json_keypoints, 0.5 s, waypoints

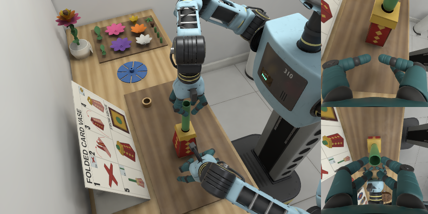R 437 7 290, 0 0 -100, -100 9 0, 23, tips 19 -19 131, 19 20 131, -19 13 129, -19 -12 129. L 444 109 117, -5 -61 -79, -98 -13 16, 12, tips 19 14 109, 19 -14 109, -19 -77 126, -19 47 131. Base. Camera 622 430 882, -14 -60 -78, -95 31 -7
{"right": {"points": [437.1, 7.4, 410.4, 458.5, 5.4, 290.4, 415.9, 9.3, 290.3], "thumb": [18.6, -18.6, 131.0], "index": [18.6, 20.4, 131.3], "middle": [-18.6, 12.6, 128.8], "ring": [-18.6, -12.1, 129.0]}, "left": {"points": [449.7, 182.5, 211.7, 428.0, 106.7, 119.7, 459.7, 111.1, 114.4], "thumb": [18.6, 14.5, 108.7], "index": [18.6, -14.1, 109.1], "middle": [-18.6, -76.9, 126.0], "ring": [-18.6, 47.0, 131.3]}, "base": [0.0, 0.0, 0.000]}

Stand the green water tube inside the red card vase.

{"right": {"points": [436.6, 7.1, 401.9, 450.5, 5.9, 281.9, 422.9, 8.4, 281.9], "thumb": [18.6, -13.0, 129.2], "index": [18.6, 13.3, 129.2], "middle": [-18.6, 12.3, 128.7], "ring": [-18.6, -11.6, 128.5]}, "left": {"points": [449.6, 182.8, 211.7, 427.6, 107.0, 119.8, 460.0, 111.4, 114.3], "thumb": [18.7, 14.6, 108.8], "index": [18.6, -14.8, 108.5], "middle": [-18.6, -76.4, 126.1], "ring": [-18.6, 47.5, 131.7]}}
